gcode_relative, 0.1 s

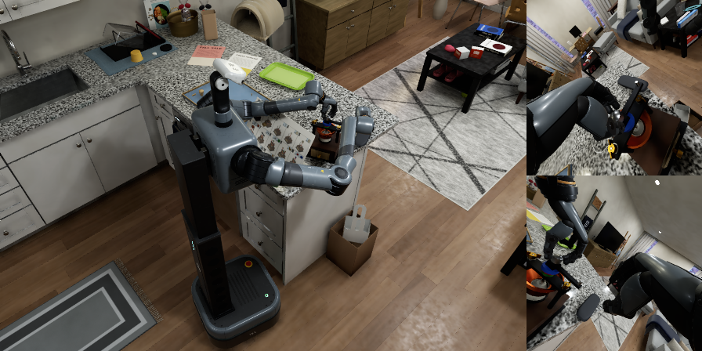R 727 20 283, 30 38 -88, 54 69 48, 36, tips 17 20 123, 26 73 125, 6 73 124, -13 40 67. L 665 176 227, -1 1 -100, -99 -17 1, 27, tips 17 -25 124, 25 -68 124, 6 -69 124, -13 -40 67. Base. Camera -353 -1154 1494, 31 63 -71, 89 -46 -2

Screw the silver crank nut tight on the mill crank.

T1 G91 G1 X-3.5 Y20.3 Z-5.5 A1.0 B-0.8 C2.0 S36.2
T2 G91 G1 X0.0 Y0.0 Z0.0 A0.0 B0.0 C0.0 S27.1
